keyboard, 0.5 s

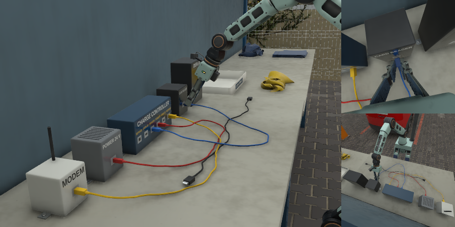R 68 421 1478, -45 87 18, 37 0 93, 16. Base. Camera 1345, -1 31 95, 100 4 0

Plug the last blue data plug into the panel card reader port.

> a13 r3 w5 i1 j2 x16
